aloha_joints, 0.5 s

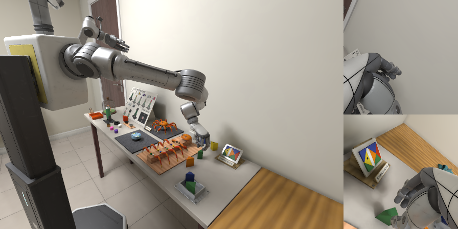R joints 38 73 -63 85 -127 88 -44, 476 -570 72, 0 0 -100, -32 -95 0, 24, tips 15 31 134, 25 71 136, 7 71 136, -11 44 71. L joints 69 53 -18 126 -123 90 -39, 573 70 633, 46 -84 -29, -79 -53 31, 104, tips 9 10 133, 25 -112 135, 6 -113 135, -11 -113 131. Torso joints 860. Base. Camera -318 -827 570, 81 47 -35, 51 -86 2
[1.201, 0.932, -0.323, 2.193, -2.148, 1.574, -0.689, 1.00, 0.009, 0.010, 0.133, 0.025, -0.112, 0.135, 0.006, -0.113, 0.135, -0.011, -0.113, 0.131, 0.660, 1.276, -1.108, 1.475, -2.213, 1.532, -0.771, 0.23, 0.015, 0.031, 0.134, 0.025, 0.071, 0.136, 0.007, 0.071, 0.136, -0.011, 0.044, 0.071, 0.860, 0.000, 0.000, 0.000]

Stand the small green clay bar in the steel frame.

[1.200, 0.932, -0.323, 2.193, -2.149, 1.574, -0.689, 1.00, 0.009, 0.010, 0.133, 0.025, -0.112, 0.135, 0.006, -0.113, 0.135, -0.011, -0.113, 0.131, 0.640, 1.264, -1.096, 1.468, -2.239, 1.516, -0.778, 0.23, 0.015, 0.031, 0.134, 0.025, 0.071, 0.136, 0.007, 0.070, 0.136, -0.011, 0.044, 0.070, 0.860, 0.000, 0.000, 0.000]
